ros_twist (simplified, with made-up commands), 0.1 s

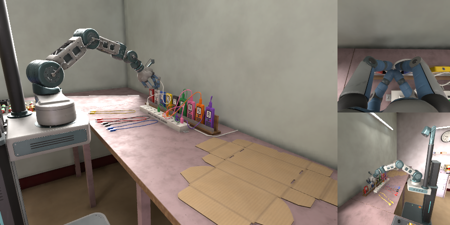R 698 318 145, 67 -2 -74, -53 -71 -46, 6, tips 0 -17 154, 16 0 154, 0 8 150, -8 0 150. Base. Camera -42 -921 416, 54 79 -30, 83 -56 1

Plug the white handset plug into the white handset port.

twist: {linear: {x: -0.001, y: 0.000, z: 0.016}, angular: {x: -0.02, y: -0.01, z: 0.20}}
gripper: {position: 0.000}
thumb: {thumb_x: 0.000, thumb_y: 0.000, thumb_z: 0.000}
index: {index_x: 0.000, index_y: 0.000, index_z: 0.000}
middle: {middle_x: 0.000, middle_y: 0.000, middle_z: 0.000}
ring: {ring_x: 0.000, ring_y: 0.000, ring_z: 0.000}
cmd_vel: {linear: {x: 0.000, y: 0.000}, angular: {z: 0.00}}
